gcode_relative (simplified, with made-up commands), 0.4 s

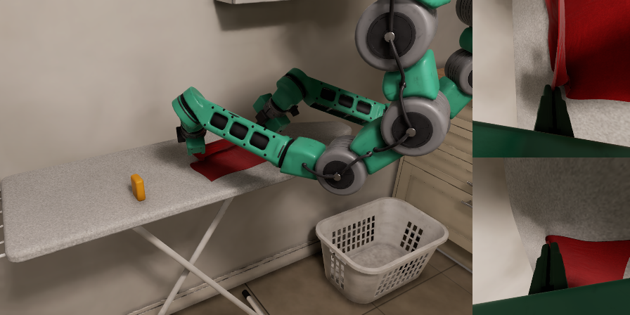R 483 68 922, 61 1 -79, -79 4 -61, 2. L 528 273 922, 50 -37 -78, -67 40 -62, 2. Base. Camera -310 908 1453, 64 -61 -47, -69 -72 0

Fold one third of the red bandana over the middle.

T1 G91 G1 X13.1 Y-1.7 Z21.4 A2.3 B8.1 C1.2 S0.0
T2 G91 G1 X6.6 Y0.6 Z20.2 A0.4 B8.8 C4.6 S0.0
